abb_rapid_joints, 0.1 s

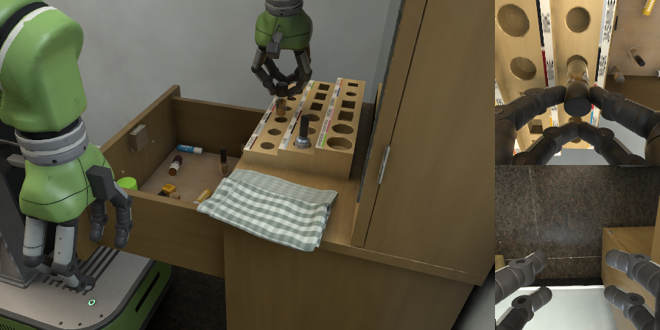R joints 24 -14 62 65 119 149 5, 452 -363 207, 0 0 -100, 0 100 0, 50, tips 18 -33 147, 18 33 147, -18 33 147, -18 -33 147. L joints -22 23 50 34 45 -148 77, 584 62 269, 0 26 -97, -100 -1 0, 15, tips 18 15 146, 18 -16 146, -18 -4 146, -18 6 146. Torso joints 620. Base. Camera 725 -613 564, -24 78 -57, 95 30 1
T_ROB_R: MoveAbsJ [23.9,-13.7,62.0,64.7,119.0,148.9,5.1], vmax, fine, tool0;
T_ROB_R: g_MoveTo 49.9;
T_ROB_R: Set_thumb [18.4,-33.2,146.6];
T_ROB_R: Set_index [18.4,32.7,146.8];
T_ROB_R: Set_middle [-18.4,32.7,146.8];
T_ROB_R: Set_ring [-18.4,-32.7,146.8];
T_ROB_L: MoveAbsJ [-21.8,23.3,50.4,34.2,45.1,-148.1,77.1], vmax, fine, tool0;
T_ROB_L: g_MoveTo 15.0;
T_ROB_L: Set_thumb [18.4,15.2,146.1];
T_ROB_L: Set_index [18.4,-15.8,145.9];
T_ROB_L: Set_middle [-18.4,-3.8,146.3];
T_ROB_L: Set_ring [-18.4,6.1,145.9];
Set_torso [620.1];
Set_base [0.0,0.0,0.0];

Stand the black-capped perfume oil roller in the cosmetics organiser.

T_ROB_R: g_MoveTo 50.3;
T_ROB_R: Set_thumb [18.4,-33.9,146.2];
T_ROB_R: Set_index [18.4,33.1,146.9];
T_ROB_R: Set_middle [-18.4,33.1,146.9];
T_ROB_R: Set_ring [-18.4,-33.0,146.9];
T_ROB_L: MoveAbsJ [-21.7,23.3,49.2,34.9,44.1,-146.8,76.2], vmax, fine, tool0;
T_ROB_L: g_MoveTo 0.3;
T_ROB_L: Set_thumb [18.4,-3.3,137.3];
T_ROB_L: Set_index [18.4,11.0,132.9];
T_ROB_L: Set_middle [-18.4,22.8,130.2];
T_ROB_L: Set_ring [-18.4,-18.6,131.0];
Set_base [-0.1,0.1,0.0];
